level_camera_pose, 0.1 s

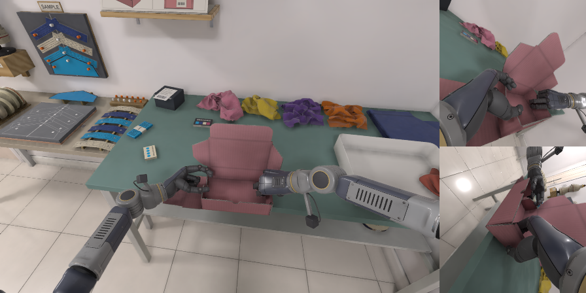R 158 595 440, 5 87 49, -99 -1 11, 9, tips 15 34 123, 25 57 123, 6 58 122, -10 43 52, -22 42 51. L -41 552 447, 98 12 -13, -14 7 -99, 45, tips 18 -18 124, 24 -77 125, 8 -79 125, -10 -41 64, -21 -40 58. Base. Head 8 42. Camera 1420, 0 67 75, 100 0 0
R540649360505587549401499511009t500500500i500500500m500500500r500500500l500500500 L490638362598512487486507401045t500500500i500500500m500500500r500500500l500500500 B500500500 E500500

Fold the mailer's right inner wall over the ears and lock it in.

R540650360505588547401500511023t500494500i500511502m500510503r500499514l500499503 L490637362598512487486505401046t497502500m498502500
